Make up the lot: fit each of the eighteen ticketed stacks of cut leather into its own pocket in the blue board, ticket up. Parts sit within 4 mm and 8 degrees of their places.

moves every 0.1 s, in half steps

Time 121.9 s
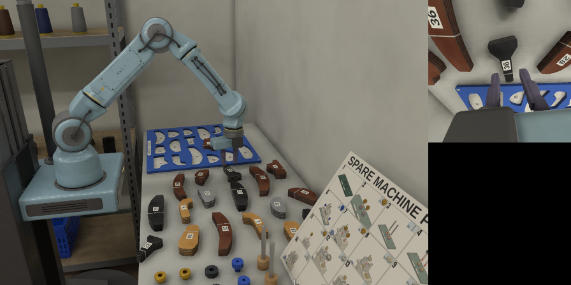C522 R511635542499600500406499465031e453528554

R501516497500500500500
R501516502
R500510500
R500506500
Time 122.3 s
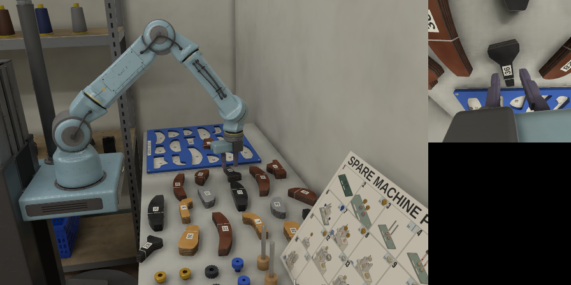C522 R511638541499600500407499464031e455529554

hold
hold
hold
R500506500
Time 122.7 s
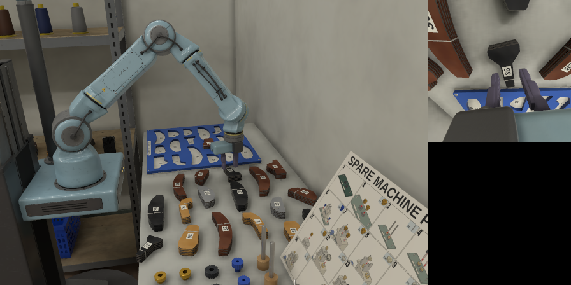C522 R511638541499600500406499465031e455530554

R501512502
R501518502
R500520500
R499516498
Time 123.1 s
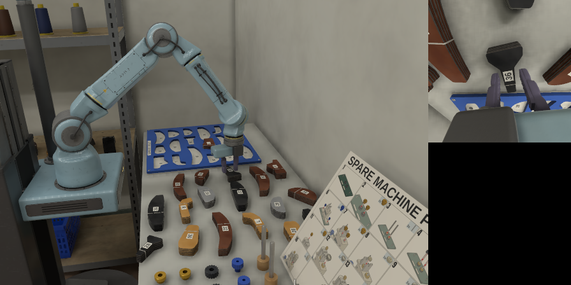C522 R511642542499600500406499465031e457531554

R500512500
hold
hold
hold
R500500500500500500481
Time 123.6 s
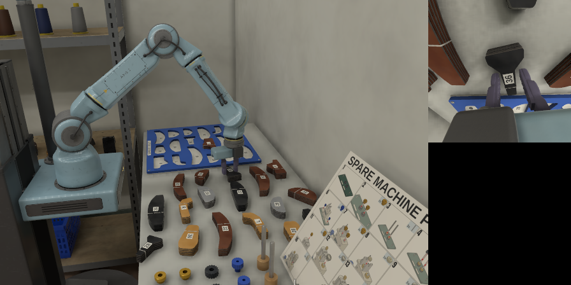C522 R511643542499600500406499465031e458532554

hold
hold
hold
hold
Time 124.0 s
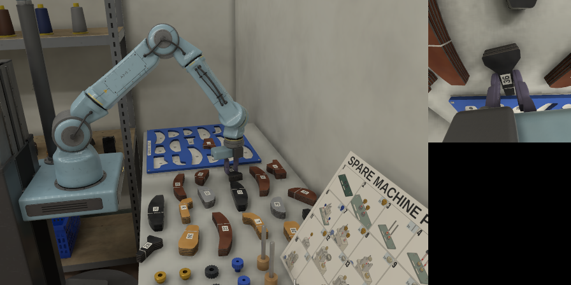C522 R511643542499600500406499465020e458532554

hold
hold
R500500500500500500490
hold
hold
